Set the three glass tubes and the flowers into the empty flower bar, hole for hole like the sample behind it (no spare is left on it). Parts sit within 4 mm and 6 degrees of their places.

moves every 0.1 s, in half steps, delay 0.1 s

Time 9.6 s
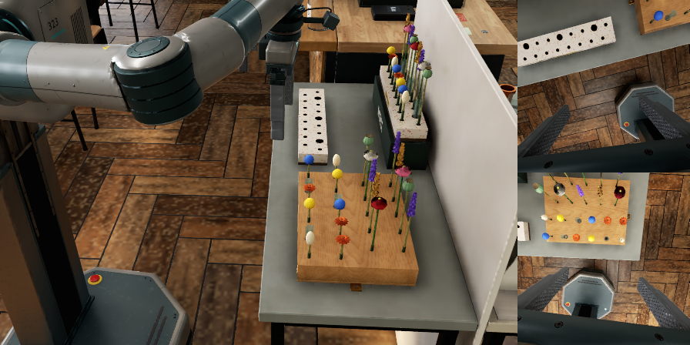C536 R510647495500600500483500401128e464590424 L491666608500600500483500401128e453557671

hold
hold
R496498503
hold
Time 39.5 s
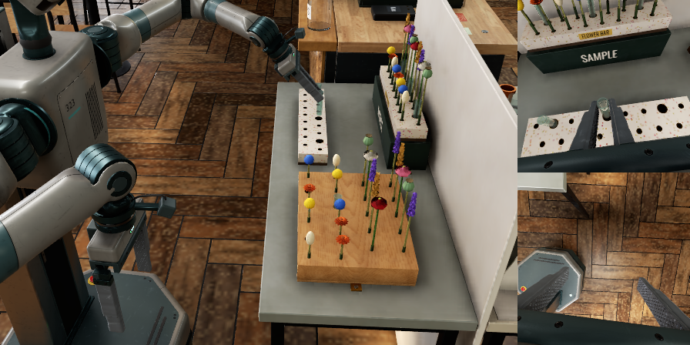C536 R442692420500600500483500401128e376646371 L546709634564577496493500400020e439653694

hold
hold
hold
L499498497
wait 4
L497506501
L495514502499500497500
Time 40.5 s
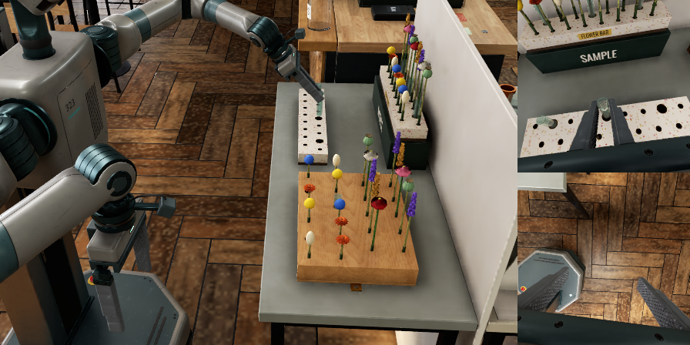C536 R442692420500600500483500401128e376646371 L546709634564577496493500400020e439653694

L495528502
L497538501
L497544501
L500542500
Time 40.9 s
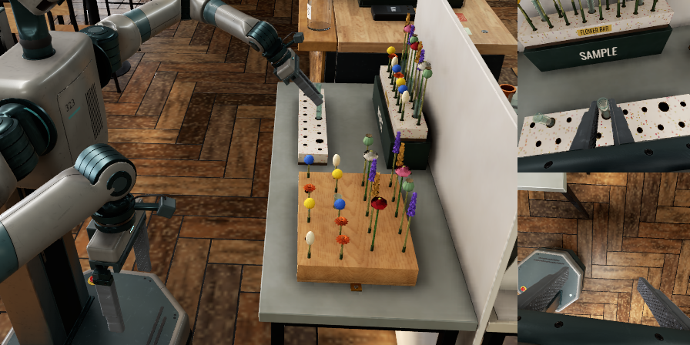C536 R442692420500600500483500401128e376646371 L545713634565576495493500400020e439654694

L498534499
L498520499
L497510501
L497502501500500500511
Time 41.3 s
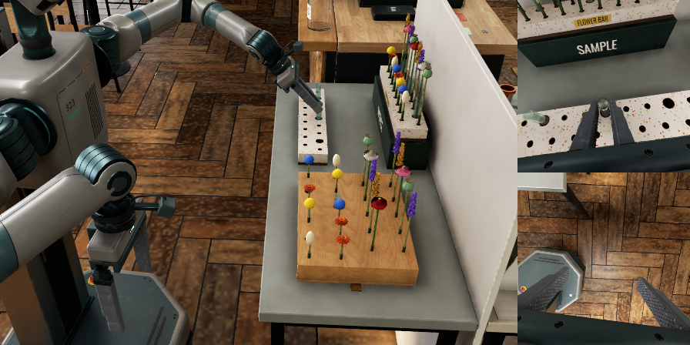C536 R442692420500600500483500401128e376646371 L545719634565576495493500400020e439656694

L497500501
hold
hold
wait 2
L477488502
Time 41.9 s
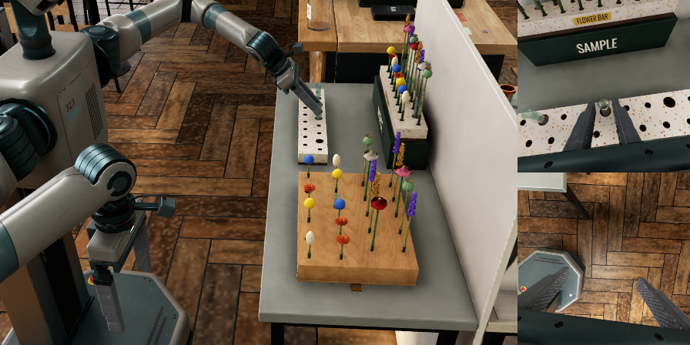C536 R442692420500600500483500401128e376646371 L545720634565576495493500400031e439656694

L455478500
L439466483
L438460458
L447456414
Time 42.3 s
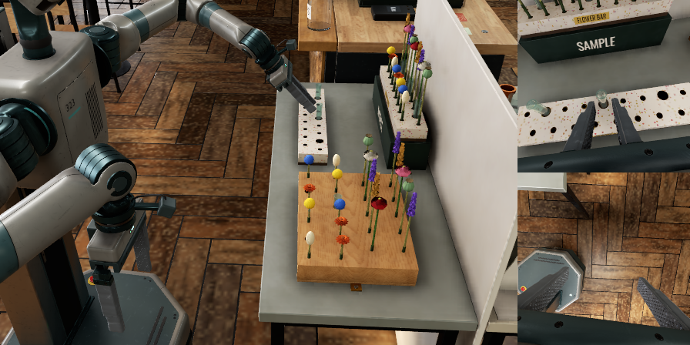C536 R442692420500600500483500401128e376646371 L539717633565576495493500400031e436655695

L460456373e578492465
L474456345e617490439
L486456333
L494458327
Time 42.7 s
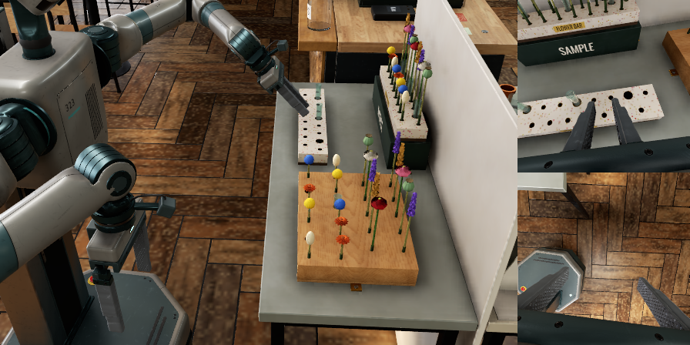C536 R442692420500600500483500401128e376646371 L533710613565576495493500400031e444654691

L499460326
Re502498501 L502464325e650484367
L506466325e642482356
Re503502499 L509470324e631478342
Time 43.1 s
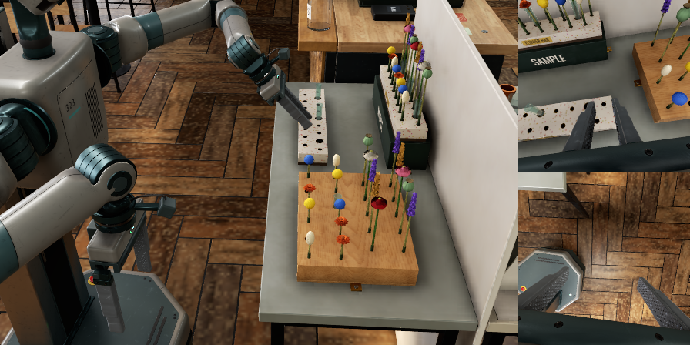C536 R442692420500600500483500401128e376646371 L533704586565576495493500400031e468653675

L509474324e619482331
L507480323e605488327
L507486323e590490321
L505498322500502500500e576498323
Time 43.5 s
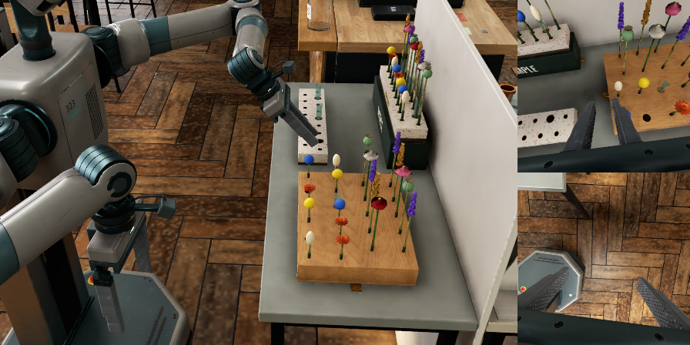C536 R442692420500600500483500401128e376647371 L535700558565576496493500400031e488650649

L504514328e561510323
L506534343e546526340
L510550367e530532366
L516556410
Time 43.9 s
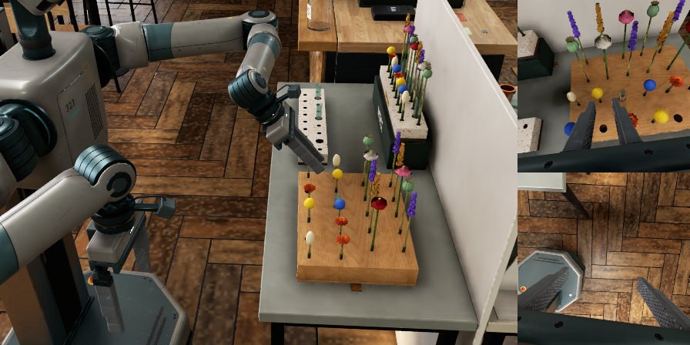C536 R442692420500600500483500401128e376646371 L536703530564576496493501400031e499650621

L521552448
L519534480
hold
hold
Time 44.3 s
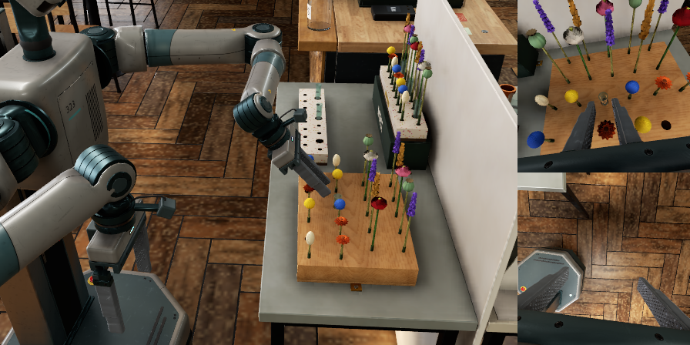C536 R442692420500600500483500401128e377647371 L539711521564576496493501400031e501655609

hold
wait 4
L498498504
hold
hold
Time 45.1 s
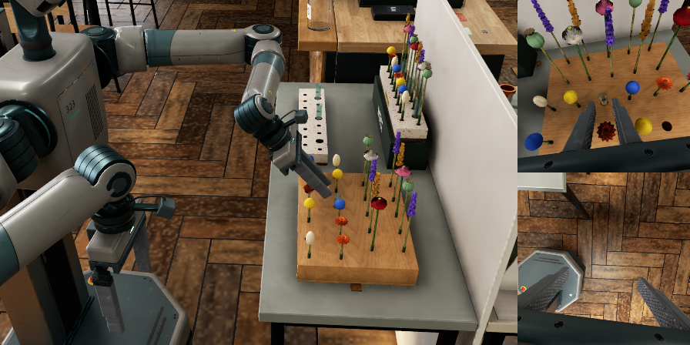C536 R442692420500600500483500401128e377647371 L540712521565576495492500400031e501656609

L513516504
L527532504
L535544502
L535542502
L525530499
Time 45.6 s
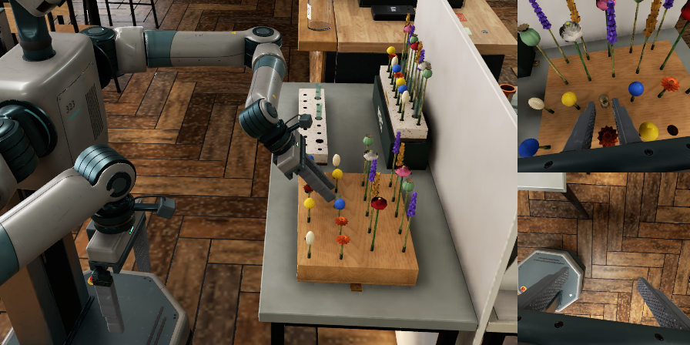C536 R442692420500600500483500401128e377647371 L543716522564576495492500400031e500658609

hold
L506506501
hold
hold
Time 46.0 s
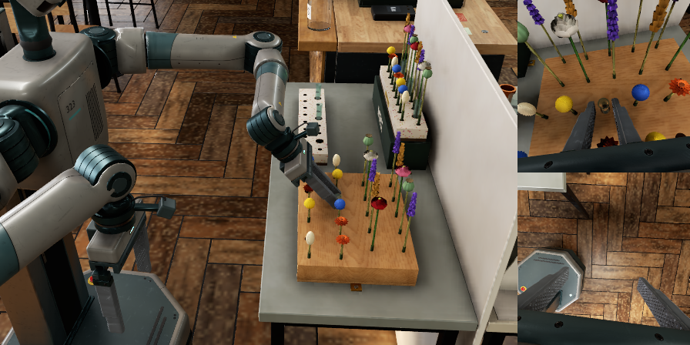C536 R442692420500600500483500401128e377647371 L546720521564576495492500400031e500661609

L499498502500500500487
hold
hold
L496498503500500500496
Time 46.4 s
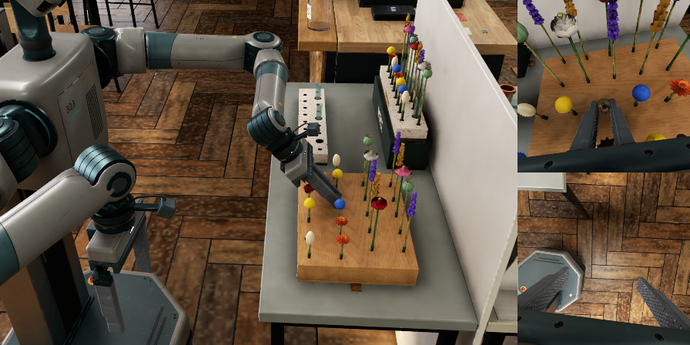C536 R442692420500600500483500401128e377647371 L546720521564576495492501400020e500661609

hold
hold
L499498502
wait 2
L499472502
L499442502e502464501
L498400504e503436504
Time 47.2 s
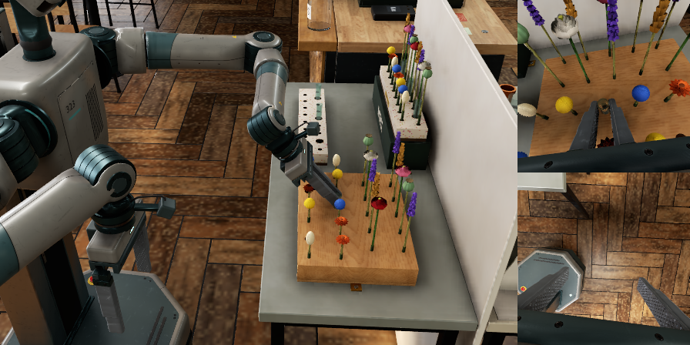C536 R442692420500600500483500401128e377647371 L546718521564576495492501400020e500661609

Re503500499 L493368510e501418507
L481356529e496416527
L470358557e489418550
L466384592e479434588
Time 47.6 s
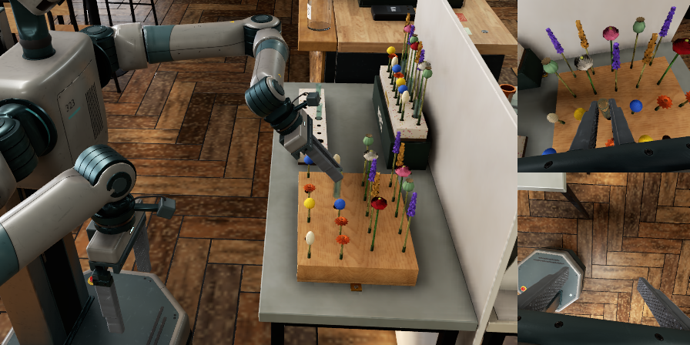C536 R442692420500600500483500401128e377647371 L545699523564576495492500400020e500649611

L470410628e468452620
L482446654e456476643
L495474669e445498658
L506500674e434516661
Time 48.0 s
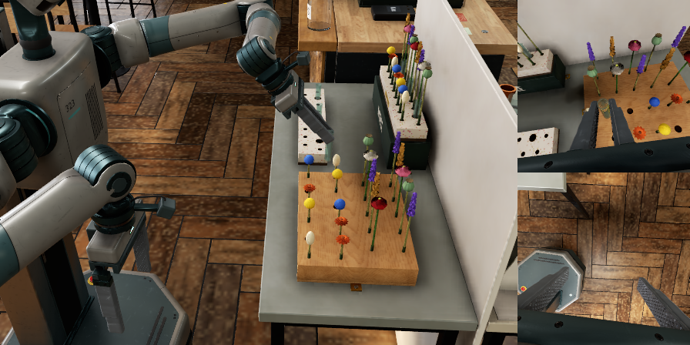C536 R442692420500600500483500401128e377647371 L541685543565576495492500400020e496640628

L510516674e424522654
Re502496501 L511528673e413532653
L509538672e405534643
L504550669e397538637
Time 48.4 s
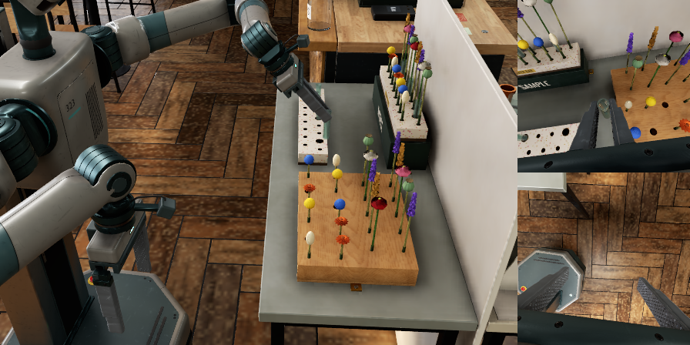C536 R442692420500600500483500401128e376647371 L543688570564576495492500400020e485643653

L498560662500498500500
L496572640
L494580613
L493578572
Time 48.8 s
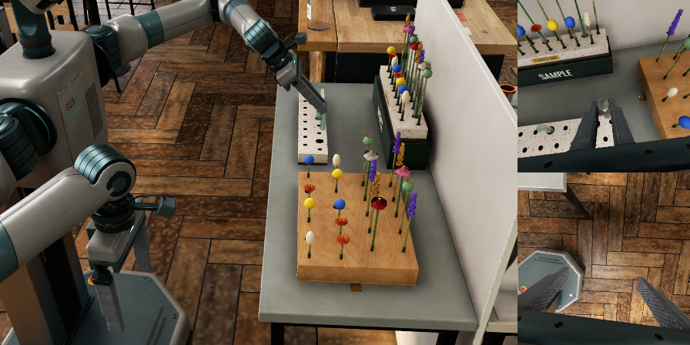C536 R442692420500600500483500401128e376646371 L544698594564576495493500400020e468649674

L495566538
L497544514
L498522504
hold
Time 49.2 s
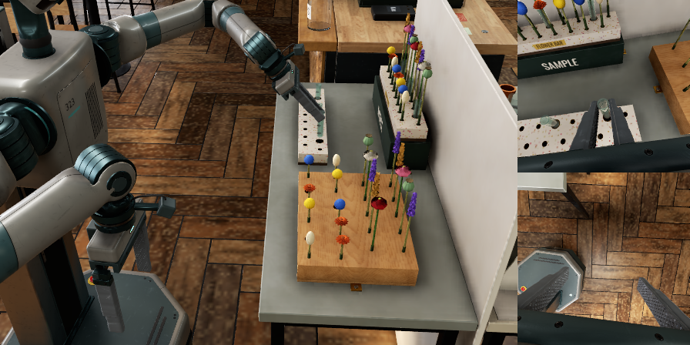C536 R442692420500600500483500401128e376646371 L543708601564576496493500400020e461655680

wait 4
L498498499
hold
L498498499
hold
hold
L500506500
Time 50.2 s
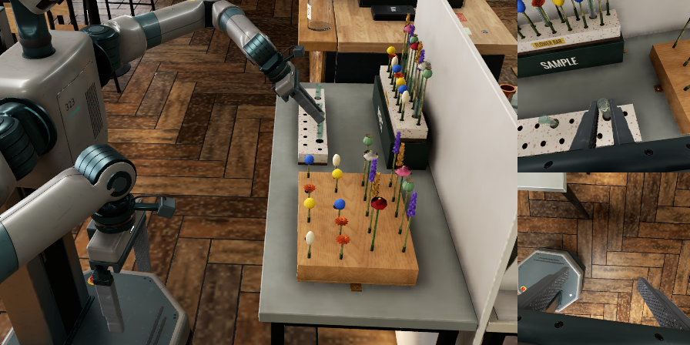C536 R442692420500600500483500401128e376646371 L543708601564576496493500400020e462655680

L499514502499500497500
L499528502
L497538501
L497544501
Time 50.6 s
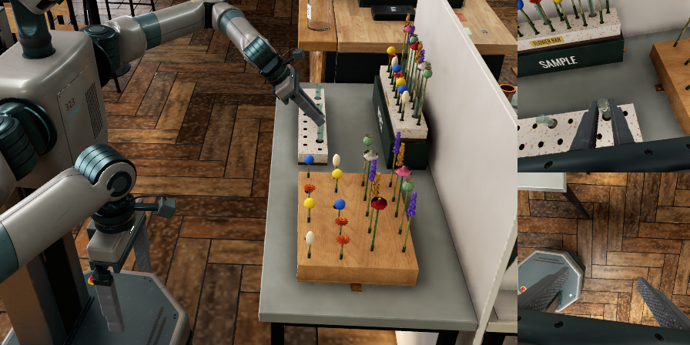C536 R442692420500600500483500401128e376646371 L543711601565576495493500400020e461656680

L497544501e500514500
L497534501
L497520501
L497510501
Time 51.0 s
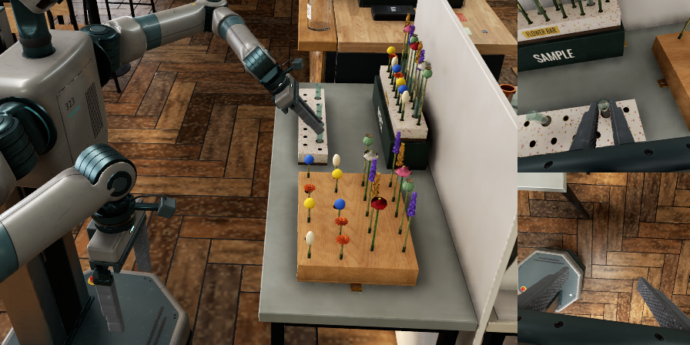C536 R442692420500600500483500401128e376646371 L543718601565576495493500400020e461659680

L497504501500500500511
hold
hold
hold
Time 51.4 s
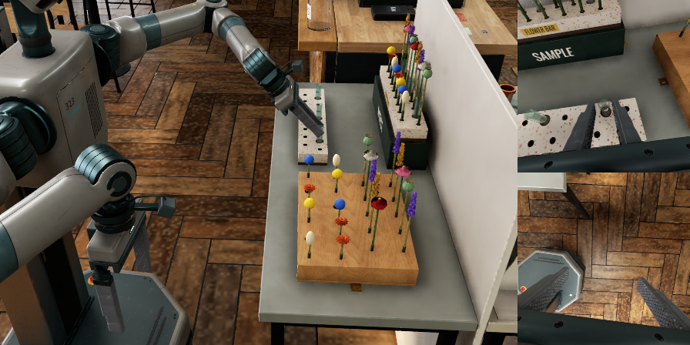C536 R442692420500600500483500401128e376646371 L543719601565576495493500400031e461659680

hold
L500498500
hold
hold
L484480501
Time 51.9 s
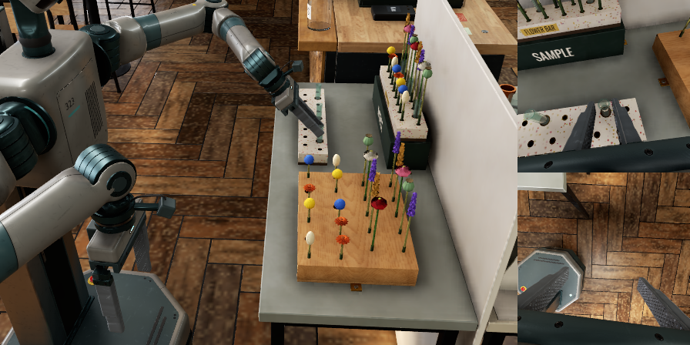C536 R442692420500600500483500401128e376646371 L543719601565576495493500400031e461659680

L469462500
L458446486
L457442465
L468444424499500502500e555476456
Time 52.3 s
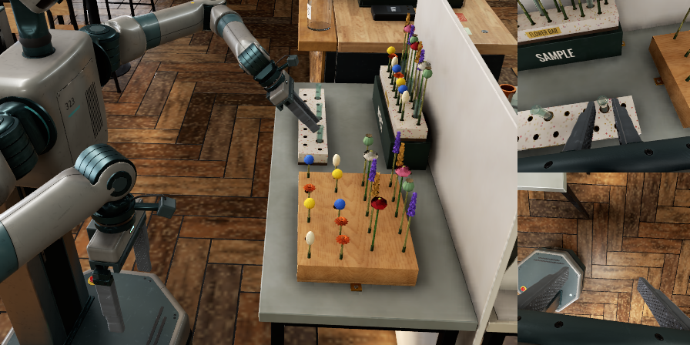C536 R442692420500600500483500401128e376646371 L539713600565576495493500400031e460658681

Re503506499 L481450384500500504486
L497458356
L509462342502500505500
L518470337501500507500
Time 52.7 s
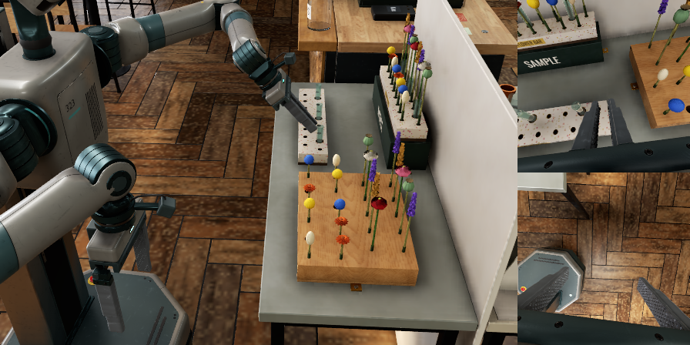C536 R442692420500600500483500401128e376647371 L536706582564577495493500400017e472654671

L528470335501500507500
L537470338500500509500
L544470339500502509500e579480336
L549472341500502509500e565478336
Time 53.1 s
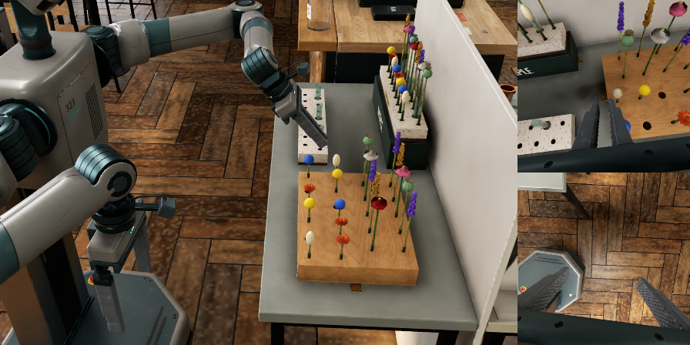C536 R442692420500600500483500401128e376646371 L541702556560580496493500400017e489652646

Re502498501 L551478342501502507500e554480340
L549490341499500506500e543488336
L542502338499500506500e532496335
L532522340e522512337
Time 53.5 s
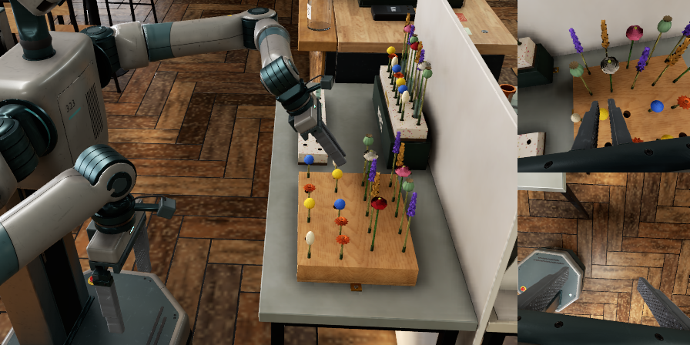C536 R442692420500600500483500401128e376646371 L550699531556583497493501400017e499648620

L522538342e512520341
L518554359
L516564381498500499500
L519560420
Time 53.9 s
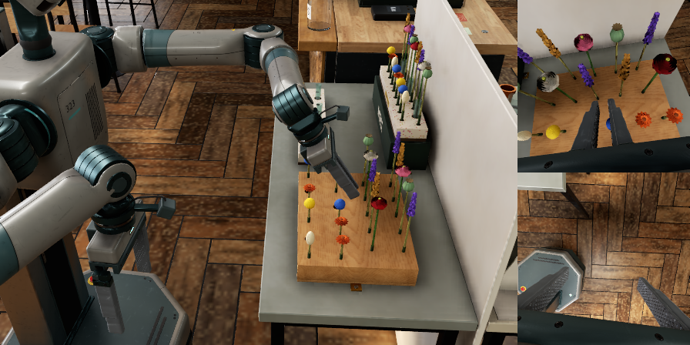C536 R442692420500600500483500401128e376646371 L553705506554584497493501400017e501650594

L520554454
L518536482
hold
hold
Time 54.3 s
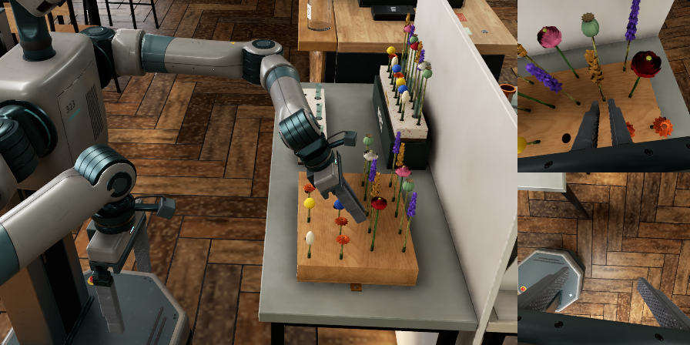C536 R442692420500600500483500401128e377647371 L556713498554584497493500400017e501655583

hold
hold
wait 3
L497498505
hold
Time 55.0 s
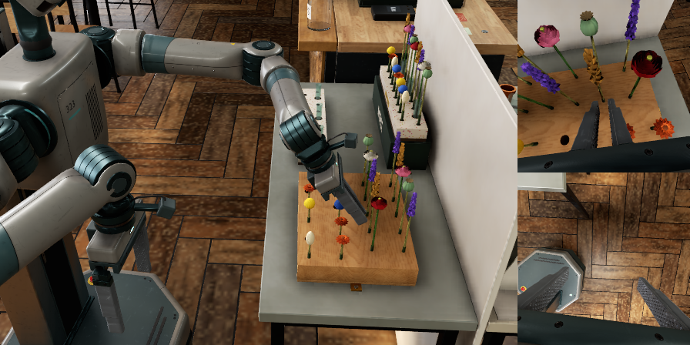C536 R442692420500600500483500401128e377647371 L557714497555584496493500400017e501656583

hold
hold
L499496502
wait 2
L511516501
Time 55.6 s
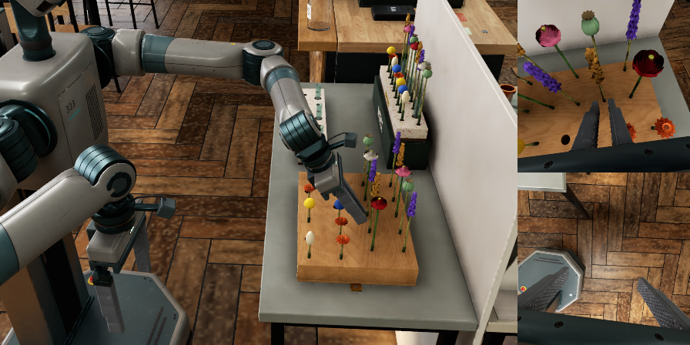C536 R442692420500600500483500401128e377647371 L557714498555584496493500400017e501656584

L522534500
L530546499
L530544499
L520532501
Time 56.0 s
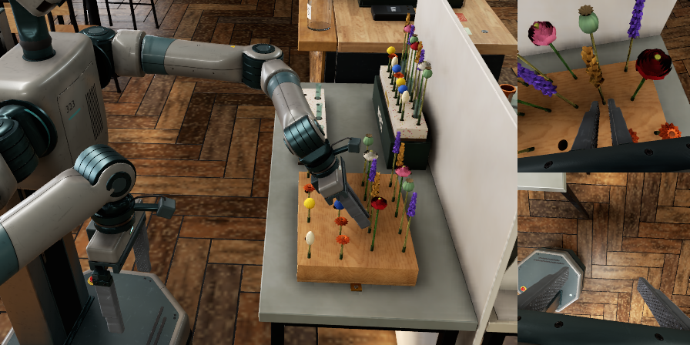C536 R442692420500600500483500401128e377647371 L560718497555584496493500400017e500659582

L512518504
hold
L501502503
hold
